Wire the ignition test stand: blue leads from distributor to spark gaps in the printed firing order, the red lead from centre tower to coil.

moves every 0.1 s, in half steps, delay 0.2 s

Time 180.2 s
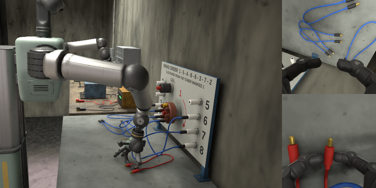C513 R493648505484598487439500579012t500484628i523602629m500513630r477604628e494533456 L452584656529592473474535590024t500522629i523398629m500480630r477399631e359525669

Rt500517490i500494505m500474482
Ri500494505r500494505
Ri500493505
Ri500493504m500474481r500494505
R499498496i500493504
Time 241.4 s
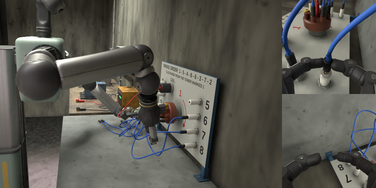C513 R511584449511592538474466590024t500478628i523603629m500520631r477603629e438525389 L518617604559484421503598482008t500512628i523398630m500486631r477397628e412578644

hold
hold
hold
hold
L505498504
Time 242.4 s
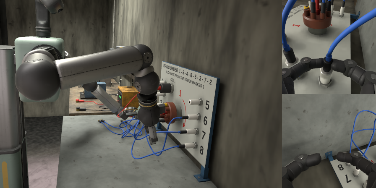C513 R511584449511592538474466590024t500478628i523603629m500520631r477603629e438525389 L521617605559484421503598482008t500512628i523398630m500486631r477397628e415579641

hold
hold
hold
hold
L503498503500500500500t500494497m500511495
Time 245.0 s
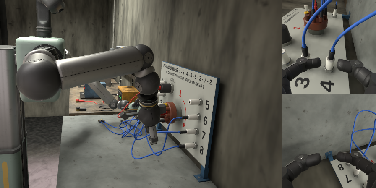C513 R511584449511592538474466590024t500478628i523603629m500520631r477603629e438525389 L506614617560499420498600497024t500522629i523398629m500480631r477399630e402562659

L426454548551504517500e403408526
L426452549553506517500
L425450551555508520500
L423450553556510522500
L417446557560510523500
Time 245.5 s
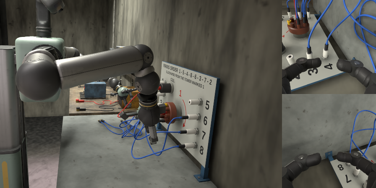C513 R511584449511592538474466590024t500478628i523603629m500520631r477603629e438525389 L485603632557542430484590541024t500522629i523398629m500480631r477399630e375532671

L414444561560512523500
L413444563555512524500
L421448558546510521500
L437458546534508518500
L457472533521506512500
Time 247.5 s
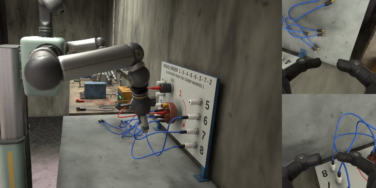C513 R503584477511592538474466590024t500478628i523603629m500520631r477603629e432525412 L444584683529592474473534590024t500522629i523398629m500480631r477399630e352525693

B500542500
B501530499
B500517500
hold
hold
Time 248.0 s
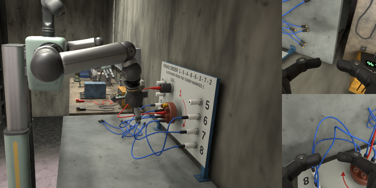C513 R497584499511592538474466590024t500478628i523603629m500520631r477603629e424525437 L439584706529592473474535590024t500522629i523398629m500480631r477399630e346525718

hold
hold
hold
hold
hold
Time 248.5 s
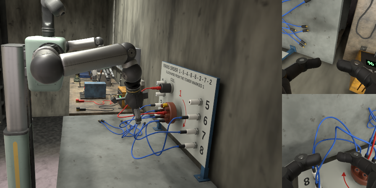C513 R497584497511592538474466590024t500478628i523603629m500520631r477603629e424525438 L439583704529592474474534590024t500522629i523398629m500480631r477399630e346525719

hold
hold
R499494498
R498490499
R498488501
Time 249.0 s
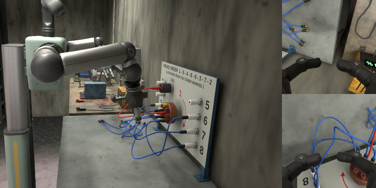C513 R497584498511592538474466590024t500478628i523603629m500520631r477603629e424525438 L439584705529592474474534590024t500522629i523398629m500480631r477399630e346525719

R498488501
R498488501
R498488501
R498488501
R499488502
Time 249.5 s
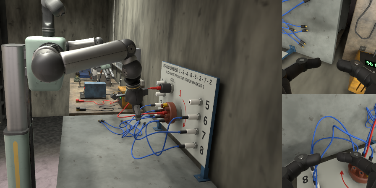C513 R497581499511592538474466590024t500478628i523603629m500520631r477603629e425525438 L439584705529592474474534590024t500522629i523398629m500480631r477399630e346525719

R499488504
R499488504
R498488501e505496504
R496472515501502502500e505472504 Le502500501
R492442543501506504500
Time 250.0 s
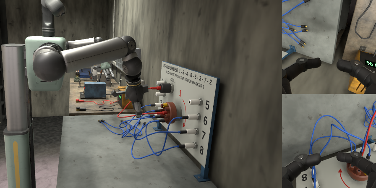C513 R497578500511592538474466590024t500478628i523603629m500520631r477603629e426524439 L439584705529592474474534590024t500522629i523398629m500480631r477399630e346525719

R492424581502514507500
R488428617501524511500e545410531
R485446641502534515500
R486492631502528515500
R490514622504526516500
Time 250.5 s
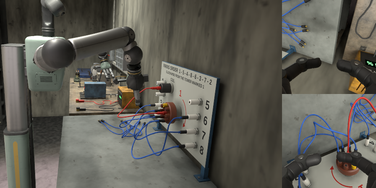C513 R496567518510592538486464592024t500478628i523603629m500520631r477603629e431514442 L439583705529592474474534590024t500522629i523398629m500480631r477399630e346525719

R493514619504526514500
R492514618506528514500e564456568
R491514620506530514500e564462576
R491514620506530516500e565470585
R491514620506532516500e565478593
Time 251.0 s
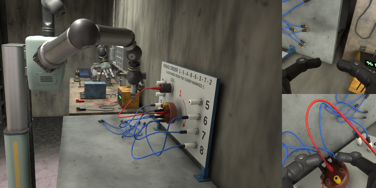C513 R494571551507592537516462591024t500478628i523603629m500520631r477603629e448497458 L439584705529592474474534590024t500522629i523398629m500480631r477399630e346525719

R493514621504532516500e564486597
R492514618504532516500e559494602
R491514620506532516500e551500606
R492512618506532516500e545506606
R492516618503534518500e541514613
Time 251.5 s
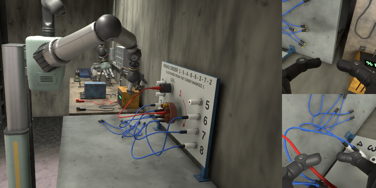C513 R493575585505592538548465580024t500478628i523603629m500520631r477603629e465491484 L439584705529592474474534590024t500522629i523398629m500480631r477399630e346525719

R491524614503534518500e533522611
R491542606503536518500e529536604
R495562590503538519500e526552593
R497584570503538519500e524568577
R496604545503534518500e520576554
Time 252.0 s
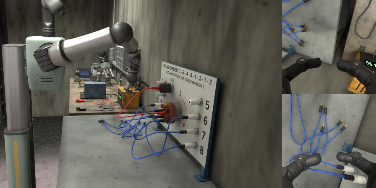C513 R491583617501592539577474559024t500478628i523603629m500520631r477603629e475495514 L438584706529592473474534590024t500522629i523398629m500480631r477399630e346525719

R498614520502530515500e517582536
R501620504501528513500e514588525
R501616498501524511500
R499614496502522509500e506602508
R499598496502516507500e500588506
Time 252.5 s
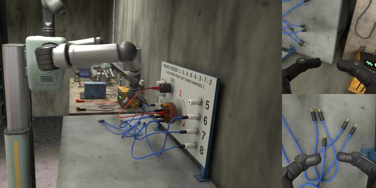C513 R490614626499592539594488532024t500478628i523603629m500520631r477603629e480515528 L439584705529592474474534590024t500522629i523398629m500480631r477399630e345525719

R499576496501510504500
R499544498
R497520497
hold
hold
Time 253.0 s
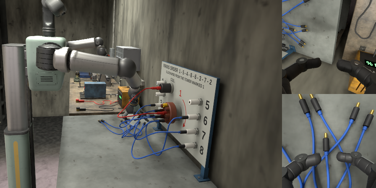C513 R490635626498592540597492522024t500478628i523603629m500520631r477603629e480535530 L439584705529592473474534590024t500522629i523398629m500480631r477399630e345525719

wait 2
R496508501494502498500
R492518506486504498500e491516539
R489526509482506497500e487528553
R489532509483506495500e485532554
R493532504487504496500e486534544
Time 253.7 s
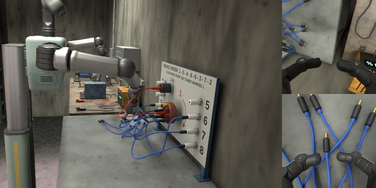C513 R490636626499593537597492522024t500478628i523603629m500520631r477603629e480536534 L439584705529592474474534590024t500522629i523398629m500480631r477399630e345525719

R496528501490502497500e486538529
R499524498e489534518
R499522498e491528510
R499512498500500500500
hold
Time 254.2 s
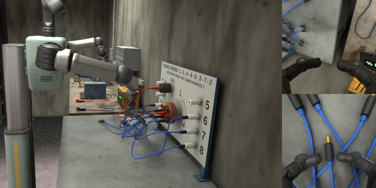C513 R488646628503597524598492519024t500478628i523603629m500520631r477603629e476545542 L439584705529592473474534590024t500522629i523398629m500480631r477399630e345525719

R497502497
Rt500500501
Rm500500501
Rt500504501m500496501
Rt500505500
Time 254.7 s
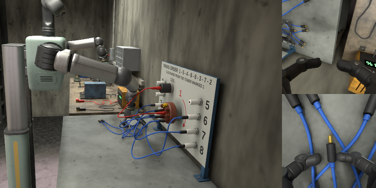C513 R488647628503597524598492519024t500478628i523603629m500520630r477603629e476547543 L438584705529592473474534590024t500522629i523398629m500480631r477399630e345525719

Rm500495501
Rt500504500m500495500
Rt500503500m500499500
Rt500503500
Rt500504500
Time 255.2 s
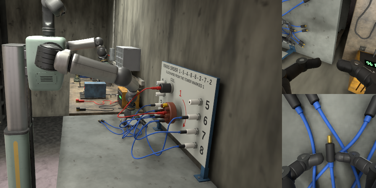C513 R489647628503597524598492519017t500482629i523603629m500517631r477603629e476547543 L439584705529592473474534590024t500522629i523398629m500480631r477399630e345525719

hold
Rt500504499
Rt500504499
hold
Rt500503500
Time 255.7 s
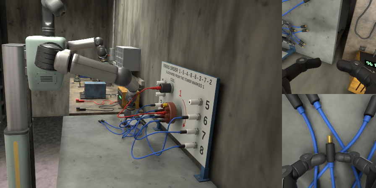C513 R489647628503597524598492519014t500486629i523603629m500518631r477603629e476547543 L438584705529592473474534590024t500522629i523398629m500480631r477399630e345525719

Rt500503497i500498502m500491496r500498502
Rt500510492i500494505m500479488r500494505
Rt500516487i500494505m500471479
Ri500494505r500494505
Rt500516488i500494505r500494505
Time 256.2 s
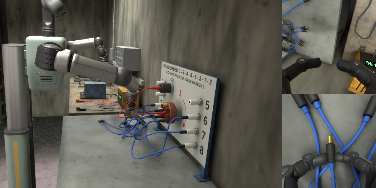C513 R489647628503597524598492519009t500489628i523601631m500516629r477601631e476547543 L439584705529592473474534590024t500522629i523398629m500480631r477399630e345525719

Ri500494505m500472480r500494505
Ri500493505r500493505
hold
hold
R491472493i500497502r500497502e502504492
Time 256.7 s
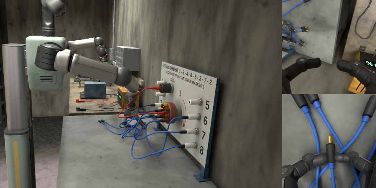C513 R489647628503597524598492519009t500489628i523592638m500516629r477592638e476547543 L439584705529592473474534590024t500522629i523398629m500480631r477399630e345525719

R483442487i500496502r500496502e506506473
R460430466e510504449
R432434446501496498500t500515489i500497501m500474483r500497502e514494437
R419438435502478492500t500516488i500496502m500472481r500495503e515480433
R417438435504456487500i500495502
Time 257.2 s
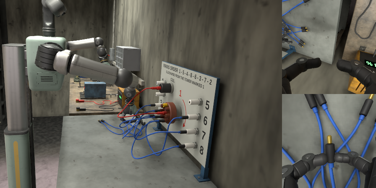C513 R484637625503597524598492519008t500489628i523585642m500515629r477587641e477548536 L439584706529592473474534590024t500522629i523398629m500480631r477399630e345525719

R424440439505444483500i500495502m500472480r500498501e511458439
R434444446505438481500i500496502r500499500e508452448
R445446458506436479500e506456458
R454450464507436477500r500498501e502464463
R463452471505438474500r500497501e503464468
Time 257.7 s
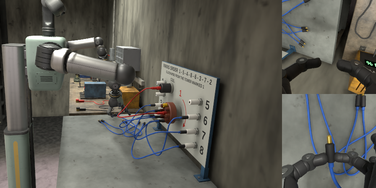C513 R465622610505595529584480550008t500489628i523579644m500515630r477583643e480539518 L438584705529592473474534590024t500522629i523398629m500480631r477399630e345525719

R470452473505438474500
R480456476505440474500
R487460473506440473500r500498501
R497464466504440470500
R505468460505440468500e485496435 Le506498502
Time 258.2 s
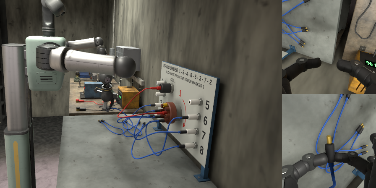C513 R454608602507592539529461587008t500489628i523578645m500515630r477579644e480530508 L439584705529592473474534590024t500522629i523398629m500480631r477399630e346525719

R513472454505442468500
R519476447503442468500
R525480441503442466500
R533482435504442464500
R536486433502444463500
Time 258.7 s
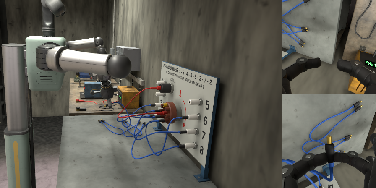C513 R456600592509588547472457586008t500489628i523578645m500515630r477578645e475527488 L439584705529592473474534590024t500522629i523398629m500480631r477399630e346525719

R540490432503442461500
R538492438503444461500
R538492440503446459500
R535494441504446457500
R535494441502446457500
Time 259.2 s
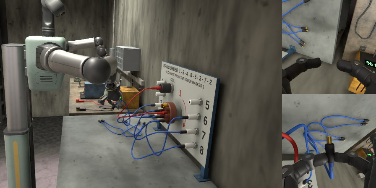C513 R467596573511583555416478550008t500489628i523578645m500515630r477578645e457529460 L438584705529592473474534590024t500522629i523398629m500480631r477399630e345525719

R535492441500448456500
R538492440500448454500
R537492442502448455500
R538492440500450454500
R538492438501450452500
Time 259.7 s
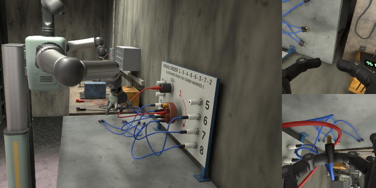C513 R478594557514577562401516502008t500489628i523578645m500515630r477578645e437529444 L439584705529592473474534590024t500522629i523398629m500480631r477399630e346525719

R540492441501452452500
R542494445500452450500
R545496452500454450500
R551496460500454448500
R554498470498456448500
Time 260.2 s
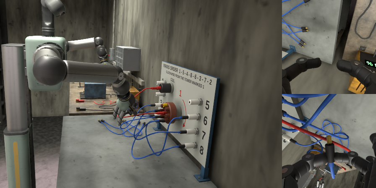C513 R489592542515570569426555460008t500489628i523578645m500515630r477578645e425527438 L439584705529592474474534590024t500522629i523398629m500480631r477399630e346525719

R559502481498456448500
R565504491498456448500t500517487
R575506507498460448500
R580508518498464449500e564508531
R570508526500474465500e565504533
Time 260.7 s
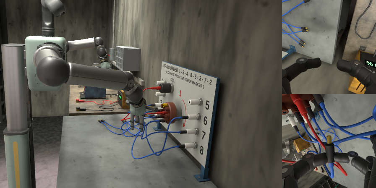C513 R505593535517563576482577439008t500489628i523578645m500515630r477578645e429529440 L439584705529592474474534590024t500522629i523398629m500480631r477399630e346525719

R556506524500486479500
R527504514
R505498504499500496500
hold
hold
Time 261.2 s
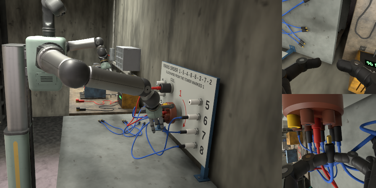C513 R522595540518559579517577438008t500489628i523578645m500515630r477578645e443530447 L439584705529592474474534590024t500522629i523398629m500480631r477399630e346525719

R500498500500498500500
hold
R502500499499494504500
R503500497498490508500
R506498500497486510500
